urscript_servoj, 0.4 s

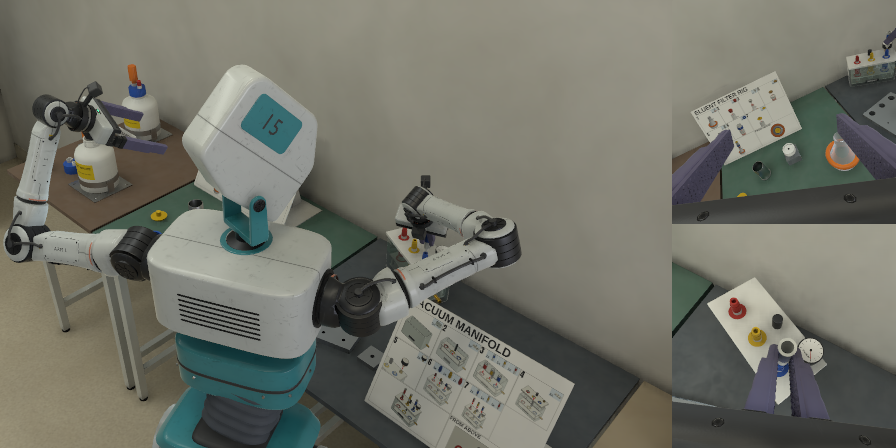R joints 109 49 -119 102 -114 55 67, 611 -264 210, 57 -3 -82, -6 -100 0, 14. L joints 9 74 50 110 -74 93 -20, 410 414 506, 74 -43 -51, -59 -78 -20, 128. Torso joints 398. Base. Camera -985 -523 1416, 77 25 -59, 32 -95 2
servoj([1.8976, 0.8466, -2.0710, 1.7809, -1.9833, 0.9648, 1.1714]) # right
rq_move(228) # right
servoj([0.1637, 1.2922, 0.8762, 1.9149, -1.2928, 1.6165, -0.3567]) # left
rq_move(0) # left
set_torso([0.398])
set_base([0.000, 0.000, 0.0000])

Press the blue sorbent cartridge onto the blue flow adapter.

servoj([1.8848, 0.8412, -2.0719, 1.7822, -1.9992, 0.9643, 1.1923]) # right
rq_move(255) # right
set_base([0.000, 0.000, 0.0001])
